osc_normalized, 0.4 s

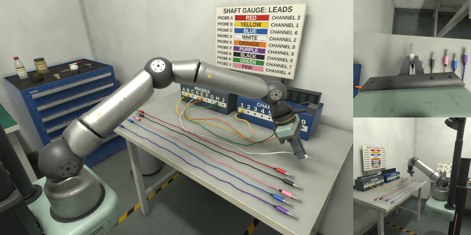R 609 -455 80, 9 -49 -87, -99 -17 0, 12. Base. Camera -68 -597 557, 60 64 -47, 70 -71 -7

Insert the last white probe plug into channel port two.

[0.048, 0.319, 0.083, 0.000, 0.009, 0.442, 1.00, 0.000, 0.000, 0.000]
